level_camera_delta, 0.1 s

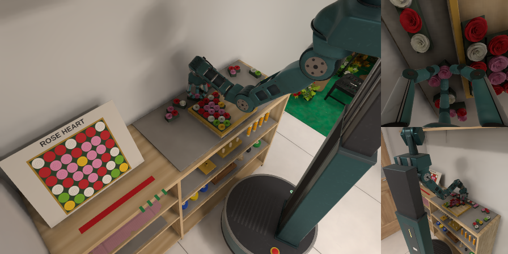R 35 925 1022, 0 100 0, -4 0 -100, 26, tips 0 -21 153, 19 11 153, -18 11 152. Base. Camera 1731, 0 76 65, 100 0 0

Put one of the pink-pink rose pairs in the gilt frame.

R500500500500500500484t500518491i479487487m520488488 B500500500
